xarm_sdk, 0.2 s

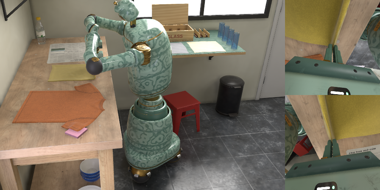R 382 -104 935, -2 0 -100, 100 1 -2, 4. L 386 107 935, -2 1 -100, -100 -1 2, 6. Base. Camera 386 1862 1737, -15 -86 -49, -99 16 1
right.set_servo_cartesian([381.7, -103.6, 935.1, -179.0, 0.0, 90.3])
right.set_gripper_position(31)
left.set_servo_cartesian([385.8, 106.6, 935.0, 178.8, 0.3, -89.6])
left.set_gripper_position(46)
base.move(0.0, 0.0, 0.0)

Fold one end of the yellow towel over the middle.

right.set_servo_cartesian([394.9, -103.6, 943.6, -176.9, -0.2, 90.3])
right.set_gripper_position(8)
left.set_servo_cartesian([399.0, 106.7, 943.5, 176.7, 0.5, -89.6])
left.set_gripper_position(57)
